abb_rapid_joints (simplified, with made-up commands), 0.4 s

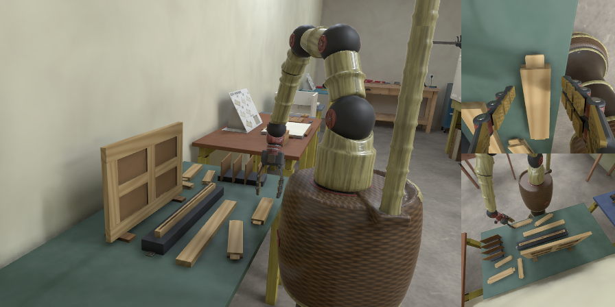R joints 76 29 47 79 13 42 -162, 190 -451 55, 8 31 -95, -97 26 0, 75. Torso joints 294. Base. Camera 349 959 627, 1 -96 -28, -100 -2 4
MoveAbsJ [75.7,28.7,47.2,78.8,13.2,42.3,-161.7], v10, fine, tool0;
g_MoveTo 74.5;
Set_torso [294.1];
Set_base [0.0,0.0,0.0];

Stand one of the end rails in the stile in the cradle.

MoveAbsJ [75.6,30.0,47.5,77.7,13.4,41.2,-162.2], v30, fine, tool0;
Set_base [-0.1,-0.2,0.0];
